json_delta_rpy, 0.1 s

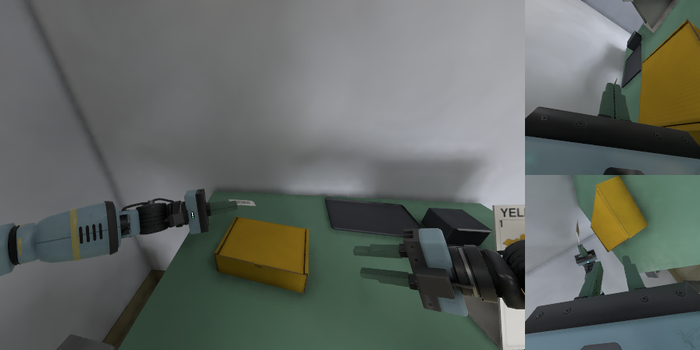R 447 -162 192, 39 77 -51, -42 -34 -84, 34. L 600 140 185, 36 -93 -1, -26 -9 -96, 0. Base. Camera 205 10 499, 88 10 -47, 11 -99 0

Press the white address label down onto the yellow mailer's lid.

{}
